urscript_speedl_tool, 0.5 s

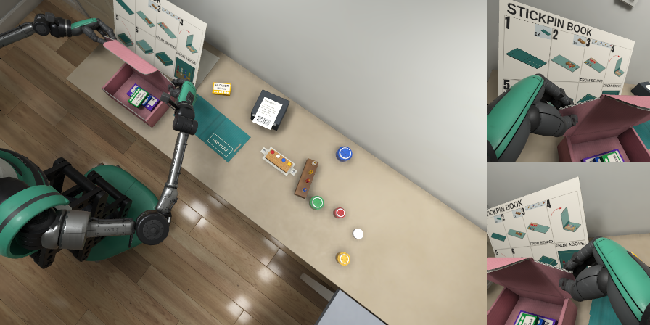R -257 991 517, -66 54 51, 61 0 79, 0, tips 16 38 124, 21 51 125, 4 51 126, -13 50 122, -27 49 110. L -493 992 689, 70 54 -46, -55 1 -83, 0, tips 15 -40 124, 21 -54 125, 4 -53 126, -12 -53 122, -28 -50 109. Base. Camera 1162, 0 97 23, 100 0 0

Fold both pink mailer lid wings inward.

speedl(in_tool([0.001, -0.019, 0.002, -0.33, 0.04, 0.22]), a=5) # right
rq_move(255) # right
set_thumb([0.000, 0.000, 0.000]) # right
set_index([0.000, 0.000, 0.000]) # right
set_middle([0.000, 0.000, 0.000]) # right
set_ring([0.000, 0.000, 0.000]) # right
set_little([0.000, 0.000, 0.000]) # right
speedl(in_tool([0.000, 0.019, 0.003, 0.32, 0.03, -0.22]), a=5) # left
rq_move(255) # left
set_thumb([0.000, 0.000, 0.000]) # left
set_index([0.000, 0.002, 0.001]) # left
set_middle([0.000, 0.000, 0.000]) # left
set_ring([0.000, 0.000, 0.000]) # left
set_little([0.000, 0.000, 0.000]) # left
set_base([0.000, 0.000, 0.000])
